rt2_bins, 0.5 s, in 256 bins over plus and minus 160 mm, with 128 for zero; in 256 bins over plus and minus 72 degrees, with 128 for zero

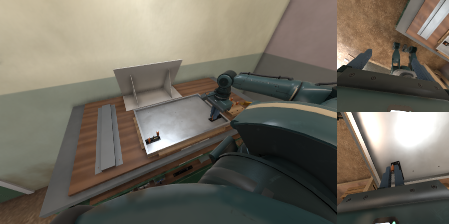R 279 -514 67, 0 0 -100, 97 -26 0, 10. L 333 249 372, 0 0 -100, 0 -100 0, 110. Base. Head -39 42. Camera 94 -53 484, 58 -47 -67, -63 -78 0

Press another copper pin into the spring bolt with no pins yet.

0 129 128 125 128 128 128 255 128 128 128 128 128 128 0 128 128 128 128 128
